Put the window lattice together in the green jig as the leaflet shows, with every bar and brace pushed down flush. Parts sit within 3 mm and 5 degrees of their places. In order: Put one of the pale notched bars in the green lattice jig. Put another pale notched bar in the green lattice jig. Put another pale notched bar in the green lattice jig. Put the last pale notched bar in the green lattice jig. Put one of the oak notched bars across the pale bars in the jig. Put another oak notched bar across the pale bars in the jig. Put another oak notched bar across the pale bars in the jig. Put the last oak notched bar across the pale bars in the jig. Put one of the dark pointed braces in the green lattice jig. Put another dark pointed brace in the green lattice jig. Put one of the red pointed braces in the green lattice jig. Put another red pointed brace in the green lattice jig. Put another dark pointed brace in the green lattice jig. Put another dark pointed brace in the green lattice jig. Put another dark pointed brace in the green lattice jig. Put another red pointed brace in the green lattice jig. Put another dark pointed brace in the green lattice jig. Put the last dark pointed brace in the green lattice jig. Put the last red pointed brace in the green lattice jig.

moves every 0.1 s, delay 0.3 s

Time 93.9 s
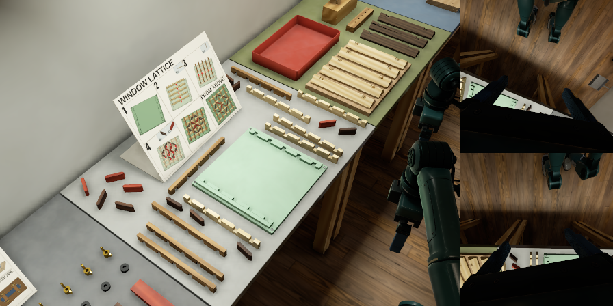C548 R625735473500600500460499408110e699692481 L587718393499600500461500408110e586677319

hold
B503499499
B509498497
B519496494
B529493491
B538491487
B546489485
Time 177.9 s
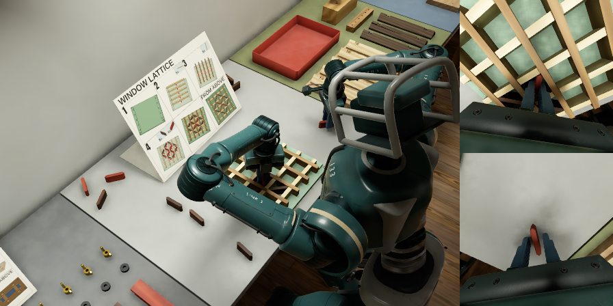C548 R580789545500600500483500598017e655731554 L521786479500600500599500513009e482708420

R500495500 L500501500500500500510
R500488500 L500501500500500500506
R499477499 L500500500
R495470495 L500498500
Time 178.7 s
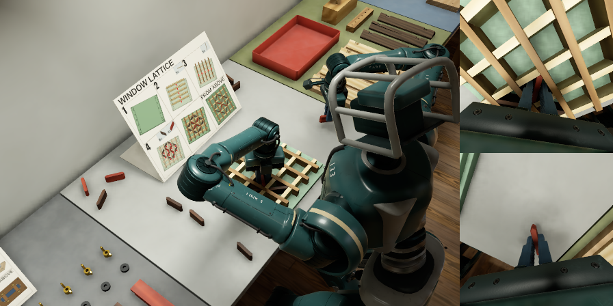C548 R578779544500600501483499599009e651727555 L522786479500600500599500513015e482708420

R460494457e440466504 L474480484500489500500
R460495457499501500500e437468497 L463487477500485500511
R459496457e437473492 L456493473500483500500
R459498457499501501500e438479488 L456496473500483500500
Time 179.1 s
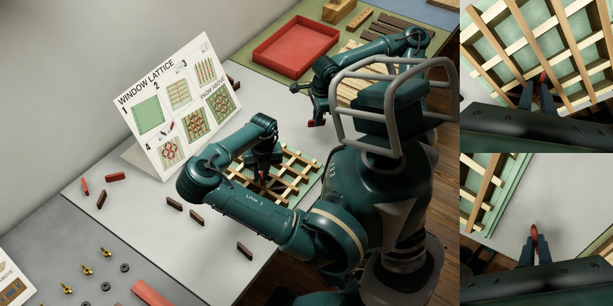C548 R563774527500600501484499599009e628713559 L518779477500600501598500518015e480705412

R459500457e438483483 L456499473499483500500
R460501458499501501500 L456501473499483500500
R463504460 L456502474500483500500
R467506465500501501500 L457504474500483501500
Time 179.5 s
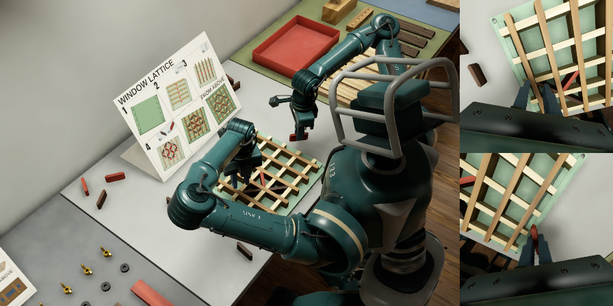C548 R546773509500600501485499599009e601703554 L500776466500600501591500541026e477707393

R475507474500501501500 L460507475499484501500
R485507485 L464509478499486500500e502507478
R493505495 L475509485500490500500
R498503499 L486508492500494501500
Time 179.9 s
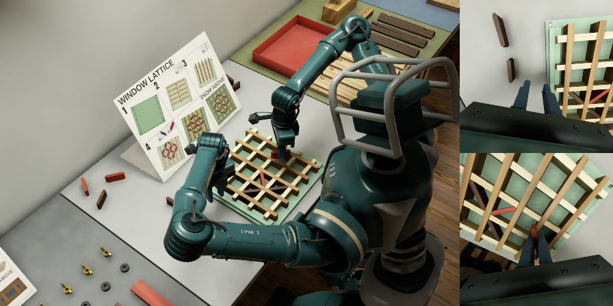C548 R532774493500600501486499599009e582701545 L482777454500600500578500562026e477711379

L494506497
L498502499
hold
hold
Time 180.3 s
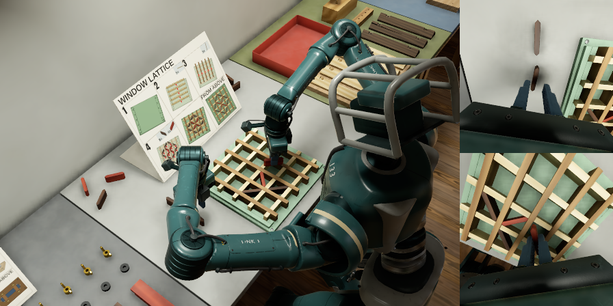C548 R529776490499600500487500599009e580702544 L473781448500600500570500572026e477713375

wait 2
R500504500 L500506500
R500509500 L500513500
R500511500 L500517500
R500511500 L500516500
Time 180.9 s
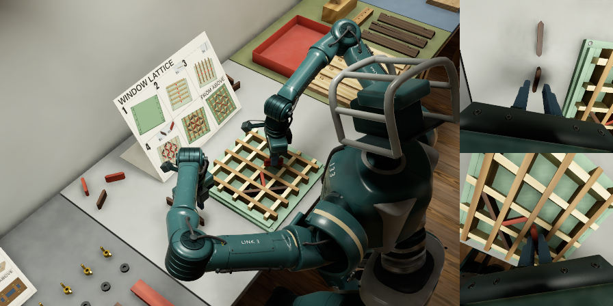C548 R529776490499600500487500599009e580702544 L473781448499600500570501572026e477713375

R500512500 L501513500
R500513500 L500509500
R500513500 L500505500
R500512500 L500503500500500500474
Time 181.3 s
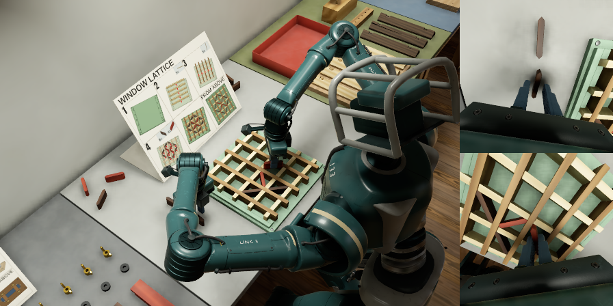C548 R530781490499600500487500599009e578704544 L473787448499600500570501572026e477716375

R500509500e498501499 L500501500
R500505500
R500502500
hold
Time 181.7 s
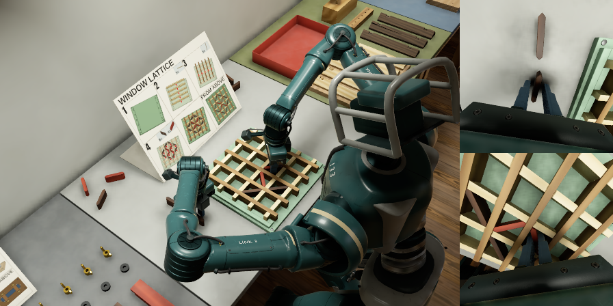C548 R529786490499600500487500599009e577706544 L473790448499600500570501572016e476717376

hold
R500502500500500500510 L500495500
R500501500500500500506 L500489500
R501500500 L500480500
